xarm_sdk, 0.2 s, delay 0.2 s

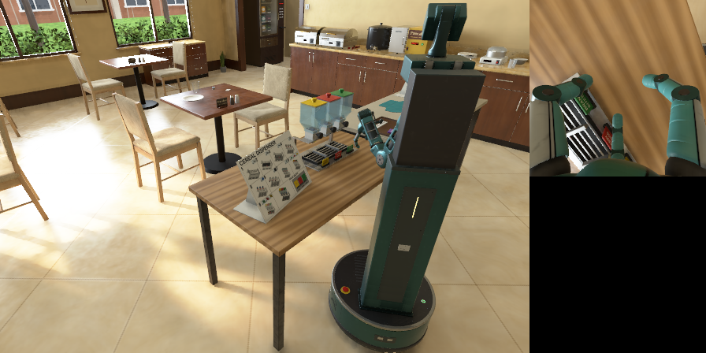R 496 125 846, 21 -17 -96, -97 9 -23, 83, tips 0 -50 153, 43 25 153, -43 25 153. Base. Camera -1251 373 1613, 84 18 -51, 19 -98 -2
arm.set_servo_cartesian([496.0, 125.3, 846.0, -166.6, -8.3, -97.5])
arm.set_gripper_position(479)
arm.move_thumb(0.0, -50.2, 152.7)
arm.move_index(43.3, 25.0, 152.9)
arm.move_middle(-43.0, 24.8, 152.7)
base.move(0.0, 0.0, 0.0)

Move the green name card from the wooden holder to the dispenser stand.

arm.set_servo_cartesian([490.9, 117.2, 846.1, -168.0, -7.9, -97.3])
arm.set_gripper_position(482)
arm.move_thumb(0.0, -50.4, 152.8)
arm.move_index(42.8, 24.5, 152.8)
arm.move_middle(-42.6, 24.3, 152.6)
